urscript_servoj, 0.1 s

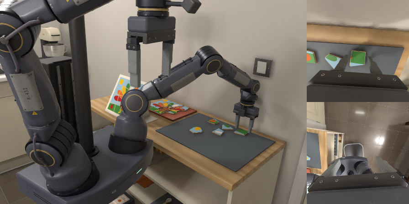R joints -24 11 17 67 -20 115 34, 354 -129 453, 0 0 -100, 0 -100 0, 110. L joints 26 48 -45 63 23 62 11, 411 632 33, 0 0 -100, 96 -27 0, 60. Torso joints 534. Base. Camera 644 -570 587, -51 79 -35, 84 55 2
servoj([-0.4247, 0.1911, 0.2885, 1.1664, -0.3492, 2.0046, 0.6008]) # right
rq_move(0) # right
servoj([0.4579, 0.8306, -0.7862, 1.1021, 0.3984, 1.0885, 0.1964]) # left
rq_move(116) # left
set_torso([0.534])
set_base([0.000, 0.000, 0.0000])

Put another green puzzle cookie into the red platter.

servoj([0.4622, 0.8370, -0.7829, 1.1034, 0.4010, 1.0806, 0.1944]) # left
set_base([0.000, 0.000, -0.0001])
